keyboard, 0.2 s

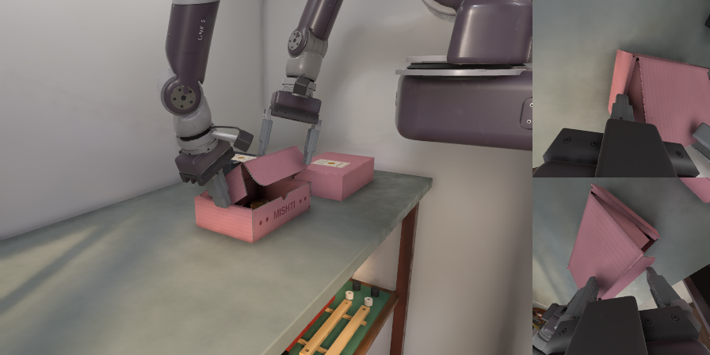R 37 177 787, -21 96 -17, 96 23 14, 86. L -86 242 692, 22 92 32, 53 -39 76, 0. Base. Camera 318, 0 28 96, 100 1 0

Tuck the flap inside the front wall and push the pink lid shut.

R> a4 f4 w5 k3 q9 j3 x1 L> d1
